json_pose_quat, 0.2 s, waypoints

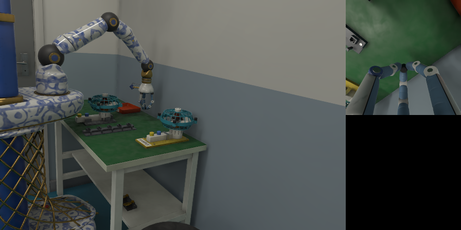R 567 -161 96, 1 -1 -100, 100 -8 1, 11, tips 0 -13 146, 13 7 146, -11 7 147. Base. Camera -678 -1179 509, 81 53 -27, 57 -82 9
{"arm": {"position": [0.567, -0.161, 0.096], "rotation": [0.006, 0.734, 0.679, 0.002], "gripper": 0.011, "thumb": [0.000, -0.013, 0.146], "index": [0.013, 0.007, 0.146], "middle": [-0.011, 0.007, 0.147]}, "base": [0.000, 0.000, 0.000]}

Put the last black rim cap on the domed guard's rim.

{"arm": {"position": [0.524, -0.133, 0.124], "rotation": [0.001, 0.731, 0.682, -0.001], "gripper": 0.000, "thumb": [0.000, -0.005, 0.142], "index": [0.002, 0.001, 0.140], "middle": [0.000, 0.001, 0.141]}}
